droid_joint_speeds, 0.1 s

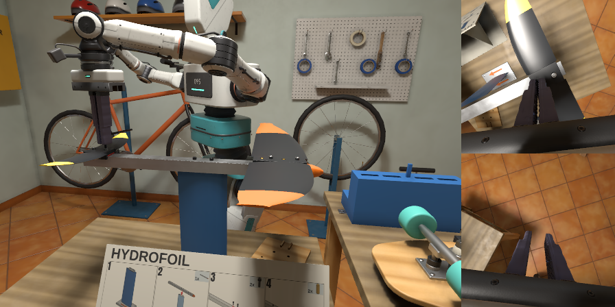R joints 110 72 -79 108 -90 103 61, 457 -392 481, 33 -7 -94, -44 -90 -9, 24. L joints 110 32 -99 59 -77 100 53, 580 276 429, 0 1 -100, 44 -90 -1, 4. Torso joints 378. Base. Camera 740 1013 588, -58 -77 -27, -80 60 1

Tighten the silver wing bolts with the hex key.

[0.00, 0.00, 0.00, -0.01, 0.00, 0.00, 0.00, 0.81, -0.03, -0.04, 0.04, -0.09, -0.02, 0.05, -0.72, 1.00, 0.000, 0.000, 0.000, 0.00]
